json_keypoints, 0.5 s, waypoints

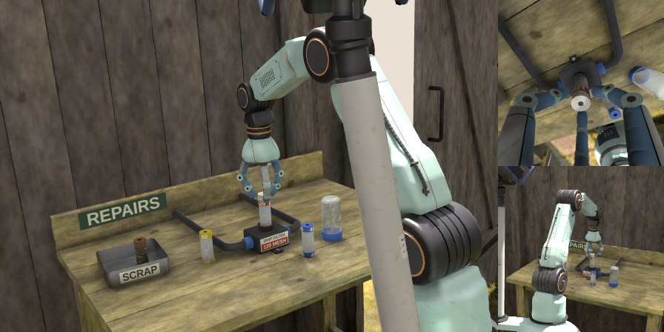R 483 -149 963, -1 0 -100, -93 -36 1, 42, tips 0 -30 146, 26 12 146, -24 16 146. Base. Camera -421 810 1426, 67 -68 -28, -72 -69 -7
{"arm": {"points": [483.8, -149.6, 1083.1, 511.6, -138.3, 962.9, 454.1, -160.6, 963.3], "thumb": [0.0, -29.6, 145.9], "index": [25.9, 12.0, 145.6], "middle": [-23.5, 16.0, 145.7]}, "base": [0.0, 0.0, 0.000]}

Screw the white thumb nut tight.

{"arm": {"points": [483.9, -149.7, 1083.1, 488.4, -135.1, 963.2, 477.2, -163.5, 963.1], "thumb": [0.0, -16.1, 145.1], "index": [12.6, 7.6, 144.8], "middle": [-13.1, 7.5, 144.9]}}
